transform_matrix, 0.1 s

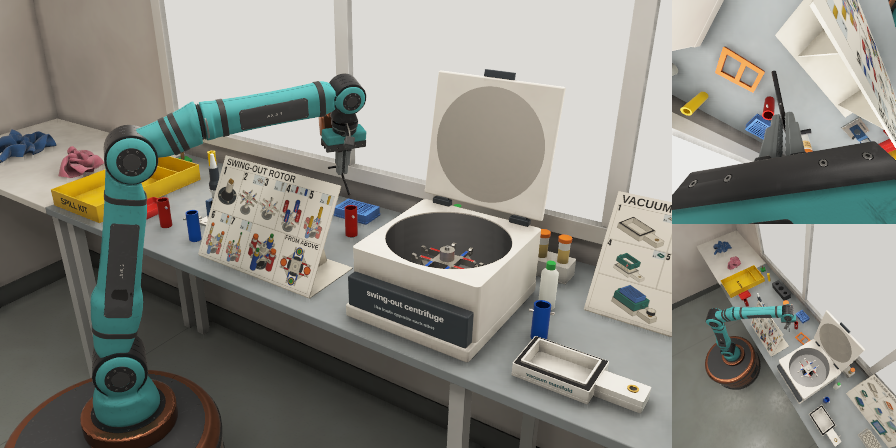R 678 -242 1086, 7 19 -98, -93 37 1, 6. Base. Camera -511 -1527 1773, 60 67 -44, 73 -68 -3
matrix: -0.368 -0.927 0.071 0.678 -0.908 0.374 0.190 -0.242 -0.203 0.005 -0.979 1.086; gripper: 0.006
base: 0.000 0.000 0.000

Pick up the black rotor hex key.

matrix: -0.456 -0.875 0.162 0.678 -0.820 0.484 0.306 -0.334 -0.346 0.007 -0.938 1.096; gripper: 0.000
